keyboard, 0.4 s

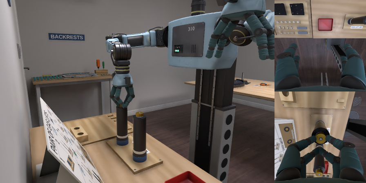R -62 219 762, 0 100 0, 83 -1 55, 19, tips 18 -16 129, 19 19 130, -19 1 128, -19 -8 128. L 242 4 447, 0 100 0, -51 0 86, 112, tips 19 66 131, 19 -66 131, -19 -66 131, -19 66 131. Base. Camera 416, 0 21 98, 100 0 0

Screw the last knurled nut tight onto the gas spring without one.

R> a1 s1 e5 x15 thumb 0 -1 2 index 0 -1 -1
